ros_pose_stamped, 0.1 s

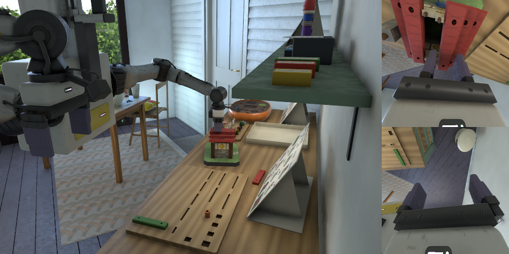R 312 -413 501, 0 0 -100, 0 -100 0, 94. L 403 588 172, 0 -1 -100, 18 -98 1, 38. Base. Camera 664 -821 690, -26 91 -34, 96 27 -2
right_pose: {position: {x: 0.3119, y: -0.4135, z: 0.5010}, orientation: {x: 1.000, y: 0.000, z: 0.000, w: 0.000}}
right_gripper: {position: 0.0940}
left_pose: {position: {x: 0.4033, y: 0.5881, z: 0.1720}, orientation: {x: 0.996, y: 0.089, z: -0.001, w: 0.003}}
left_gripper: {position: 0.0381}
base: {forward: 0.0000, left: 0.0000, turn_left: 0.000}

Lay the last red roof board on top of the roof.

right_pose: {position: {x: 0.3119, y: -0.4134, z: 0.5010}, orientation: {x: 1.000, y: 0.000, z: 0.000, w: 0.000}}
left_pose: {position: {x: 0.4098, y: 0.5833, z: 0.1960}, orientation: {x: 0.995, y: 0.104, z: 0.000, w: 0.003}}
base: {forward: -0.0001, left: 0.0000, turn_left: 0.000}
